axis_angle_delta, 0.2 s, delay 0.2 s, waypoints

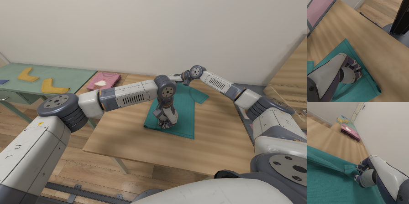R 641 -292 28, 16 22 -96, 74 61 26, 0, tips 16 43 122, 22 58 125, 4 56 124, -13 53 122, -28 55 109. L 398 -153 27, 25 38 -89, 52 73 45, 0, tips 17 -45 123, 22 -57 127, 4 -52 124, -12 -48 122, -28 -50 109. Base. Head -18 46. Camera 127 -25 495, 66 -22 -72, -31 -95 0

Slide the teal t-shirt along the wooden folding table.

right position: -0.2 -0.3 0.0; rotation: 0.93 -0.37 0.06 0.6; gripper: 0.4; thumb: -0.1 -0.7 0.2; index: -0.1 0.1 0.0; middle: 0.0 0.3 0.1; ring: 0.0 0.7 0.0; little: 0.0 0.7 0.0
left position: 0.0 -0.1 0.0; gripper: 0.2; thumb: -0.2 0.9 0.1; index: -0.1 -0.2 -0.2; middle: 0.0 -0.7 0.1; ring: -0.1 -0.9 0.0; little: -0.1 -1.0 0.0
base: 0.0 -0.1 0.0
head: 0.2 0.0
